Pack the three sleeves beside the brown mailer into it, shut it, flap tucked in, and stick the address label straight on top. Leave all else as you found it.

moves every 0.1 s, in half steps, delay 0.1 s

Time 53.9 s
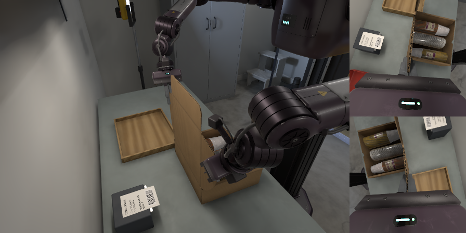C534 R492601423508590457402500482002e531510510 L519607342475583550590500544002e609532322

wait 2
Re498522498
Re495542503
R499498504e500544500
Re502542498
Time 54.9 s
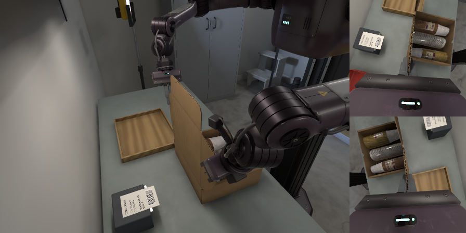C534 R492601423508590457402500482002e532526512 L519607342475583550590500544002e609532322

Re504540488
R504498503498504500500e505538491 L504498503500498500500
R508498503498510502500e506530501 L508496503500490502500
R512498502498518502500 L511496506500482502500
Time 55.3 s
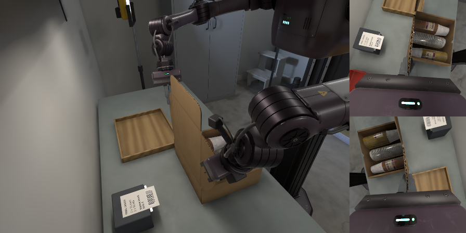C534 R492601423507590457401500484002e534534512 L519607342474583550589500545002e611533322

R516498502498526502500 L515498510500474502500
R520498503498532502500 L516498512499468504500
R522498501497536504500 L518498513499464504500
R522498501497536504500 L516498514499464504500
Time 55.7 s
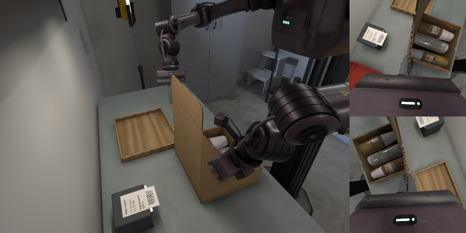C534 R496601424496590456400498504002e537537519 L522607344463582543578503563002e624535318

R520500501495536503500 L516498514499464504500
R520500499496536501500 L514500516499464504500
R521500497495536503500 L514500516501464504500
R521500497495536503500 L514500516501464504500
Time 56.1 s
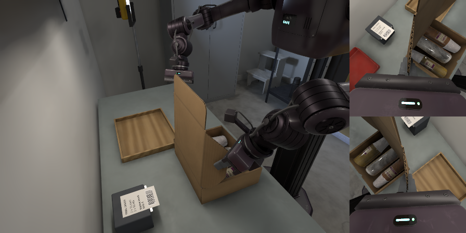C534 R500601423482589457405496531002e539540523 L525607346449581531557505582002e635535316

R523500497495536503500 L514500518501464504500
R523502497495536503500 L516502518501466504500
R523502495493534505500 L516502518501466506500
R523504495493534507500 L513504520501466508500
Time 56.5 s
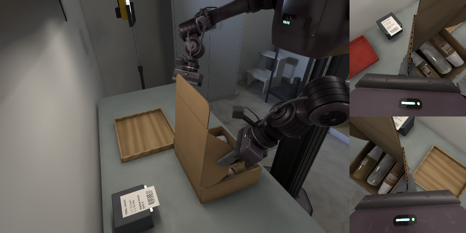C534 R504602422468586461417494556002e541543523 L528608350440578516533506594002e641535316

R523504495493534507500 L513504520501466508500
R523504495493534507500 L513504520503466508500
R523506495493534507500 L513504520503468510500
R525508496491532507500 L513506522503468510500
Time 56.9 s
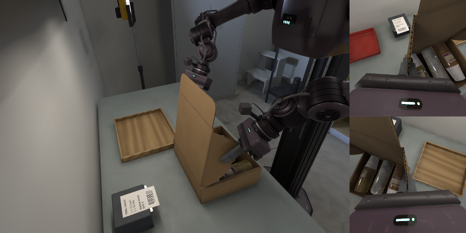C534 R509603421453582467436494576002e541548520 L531609353432573499505506600002e643537317

R527510496490532511500 L513508522502470514500
R527512496488530512500 L515510522504470517500
R529514496486528514500 L517510523503472519500
R531514496486526516500 L517512525503474521500
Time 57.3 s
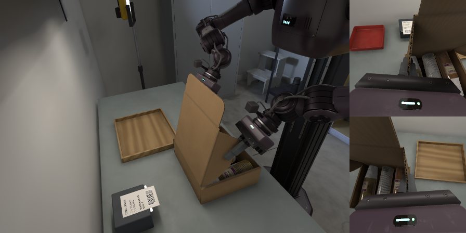C534 R514606420440575474456497590002e543554516 L533611357426565483481504598003e643543319

R535518499487522518500 L519516523503480523500
R534522501487514520500 L519520521501486524500
R532524505488508525500 L520522517497492524500
R527528508490504525500 L522524515495496523500e499554534
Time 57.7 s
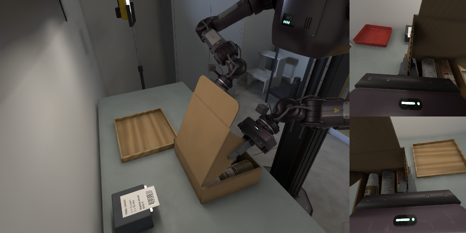C534 R521610420426563477471501596002e537545510 L537615360419550471465498594002e640555325

R527530510492502527500 L523526511492500525500
R525534512494498529500 L523528509488504527500
R523534511496496528500 L521528507486506524500
R517526511499494522500 L515522506489506519500
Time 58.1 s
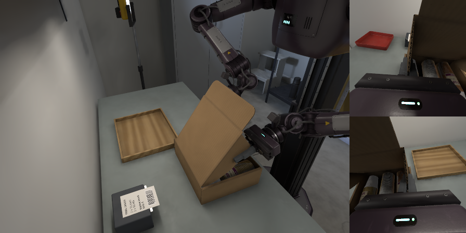C534 R526617421414543473471502596002e532534487 L542621362410529468466498594002e641565332

R511518510500496516528 L511514506492504511500
R505508507501498508500 L507506505495502505500
R501504504 L503502505
hold
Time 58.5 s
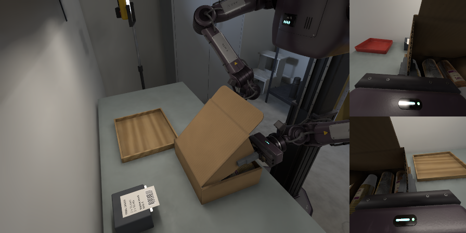C534 R528620423411534470468500595005e534535481 L544624362407520469468500595002e642568334

R502500502
hold
hold
hold
hold
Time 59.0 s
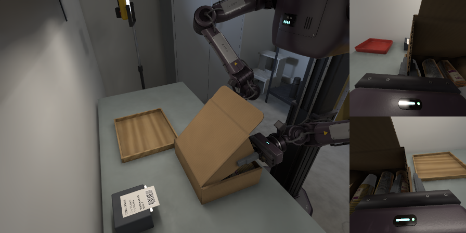C534 R528620423411535470468499595030e534536481 L544624362407520469469501595002e642568334

hold
hold
R501498504
R503496505
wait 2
R503502505
R521514511501502494500
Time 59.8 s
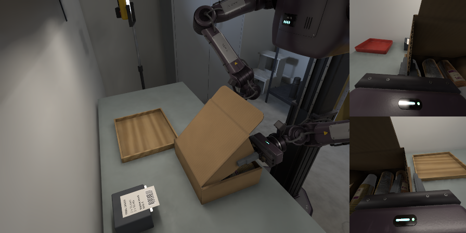C534 R528620423411535470468499595030e534536481 L544624362407520469469500595002e642568334

R540528518504502486500
R551536526505504480500
R550538533505504479500
R525522548505502479500
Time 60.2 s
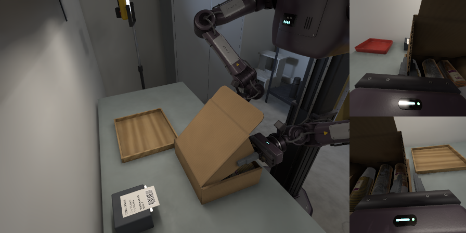C534 R537626427415545474471500596030e535542487 L544624362407520469468500595002e642568334

R500500559507500479470
R479478562507496479500
R470458554507490479500
R466432527507484483500
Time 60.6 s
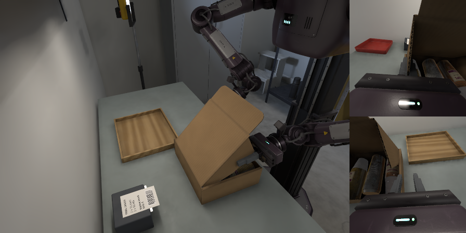C534 R536625439424560475469500595030e531528500 L544624362407520469468500595002e642568334

R466412499506478487500
R466402487508474489500
R468400485507472491500e526404583
R470400484505472491500e541440607
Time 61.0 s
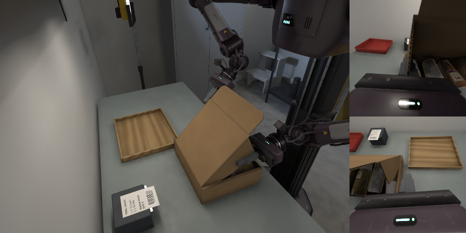C534 R528606439436568466452499588000e533504515 L544624362407520469468501595002e642568334

R472404482503472490500e545472606
R483420475505476491500e528494561
R502440460505482491500e503494505
R525466437505486493500e478480440
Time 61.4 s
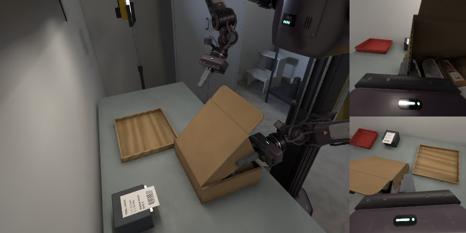C534 R523587434448574457436500577000e539500528 L544624363407520469468501595002e642568334

R548484418505490495500e465474390
R560494410507492495500e467478366
R564496408507492495500e479486366
R563498412505492495500e492492376
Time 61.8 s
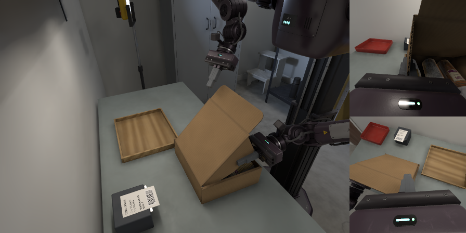C534 R533584416455578457430499571000e533495502 L544624363407520469469501595002e642568334

R560500422505494495500e502496389
R553508441503496496500
R550518461
R545530480
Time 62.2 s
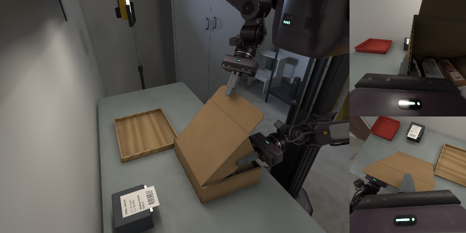C534 R546585400460581458427500569000e534496481 L544624363407520469469501595002e642568334

R541540496
R534550505
R525558508
R509564505
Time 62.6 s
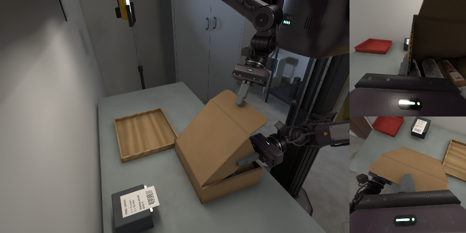C534 R553594398459581457427500569000e534502472 L544624362407519469469500595002e642568335

R495564503e497532495
R486554500
R484542500
R495518503
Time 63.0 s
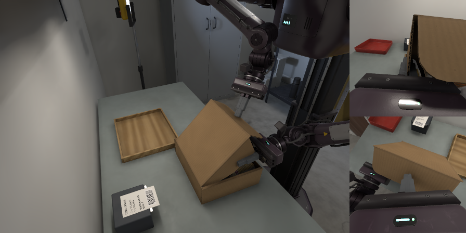C534 R551606397459580457427500569000e534508471 L544624362407519469469500595002e642568335

R507498509 L500496502501500496528
R507494507
R503500507
hold
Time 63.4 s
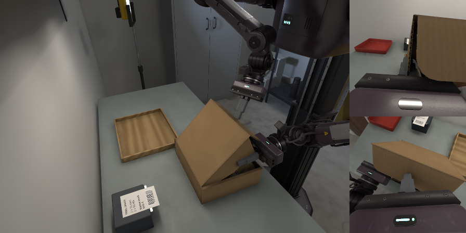C534 R552606398459581457427500569000e534508471 L544624362407520470469501595002e642568334

hold
hold
hold
hold
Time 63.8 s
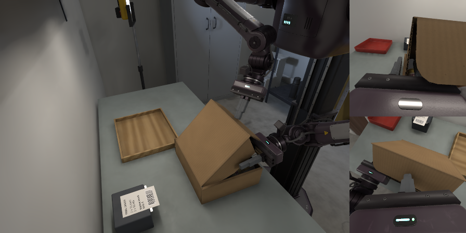C534 R553606398460581457427500568000e534508471 L544624362407521470469501595030e642567334

L503500505
L521510509501504496500
L542520514503508490500
L560528519504510486500
L568530518504512486500
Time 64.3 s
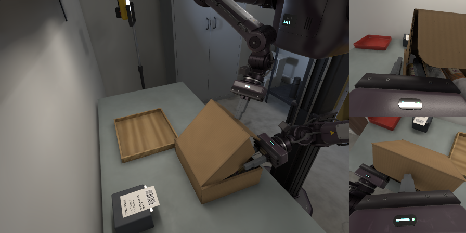C534 R553606398460581457427500568000e534508471 L552628365407527475474501596030e646565332

L557518496504514486500
L541504470502518486500
L529490442502524486500
R497502506 L525484427502528484540
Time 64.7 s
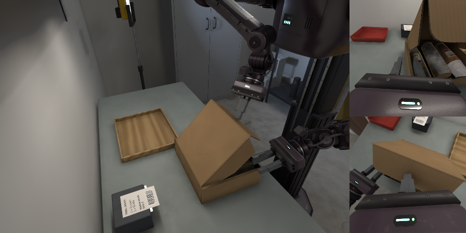C534 R553606398460581457427500568000e534508471 L562630358408537488487501599030e652551323

R503510507 L502478430503526480540
R511520510 L472474441501518478540
R513526510 L440472457499510476540
R511526510 L417472470500504474540
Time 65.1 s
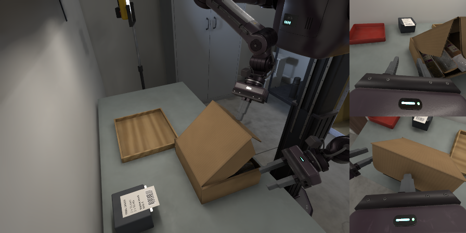C534 R555609399460581457427500569000e534511470 L557625345414552501501500600063e656531317

R511526510 L411470473500500474527
R511526510 L410472477500500474500
R509526509 L409480489500498472500
R509528509 L406488505500494472500
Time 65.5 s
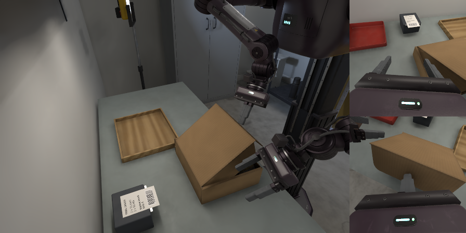C534 R558615399460581457427500568000e535515468 L536620340426567501501499600090e648532316

R509528509 L409500525499490476500
R507528509 L415512544501486478500e388546520
R507528507 L425524560501482482500
R505524507 L433532569500482484500
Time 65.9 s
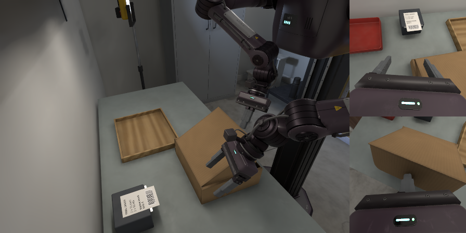C534 R560621400460581457427500568000e536519466 L517622348438578494490499599090e626543320

R503514507 L441538574502482486500
L443538575502482488500
L445538575502482488500
L445536573502482488500
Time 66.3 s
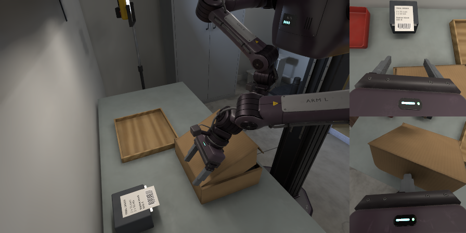C534 R561622401460581457427500568000e536520465 L503631363448584488476499597090e605552334

L455536562499484490500
L471538546499488492500
L494540527501494496500
L512540514
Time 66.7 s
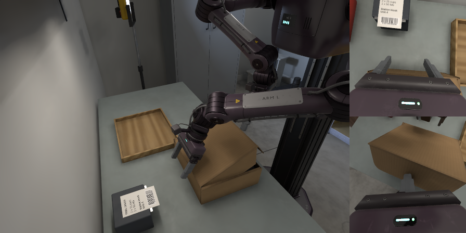C534 R561622401460581457427500568000e536520465 L496640374454588484467501595090e593557347

L525524510
L531508511
L521500507
hold
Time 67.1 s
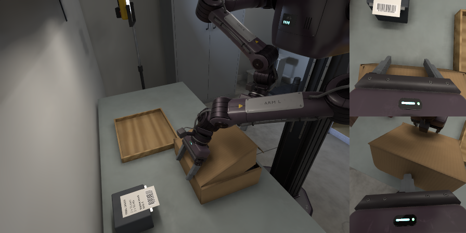C534 R561622401460581457427500568000e536520465 L501643375454587484468500595090e596559346

hold
R490512501
R484524500
R486530500
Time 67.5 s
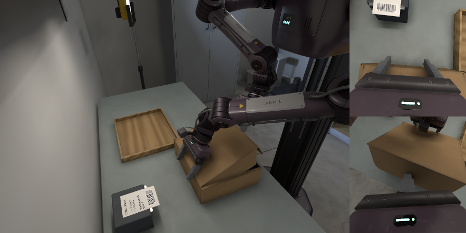C534 R560625401460581457427500568000e536521465 L501643375454587484468500595090e596559346

R488530500
R492530501
R495530503
R497528504
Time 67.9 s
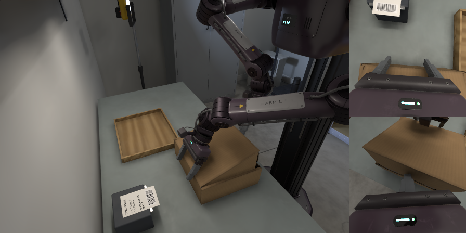C534 R559631400460581457427500568000e537524463 L501643375454587484468500595090e596559346

R497526504e502520502
R499522504e499522508
R503516505e499522510
R511502508
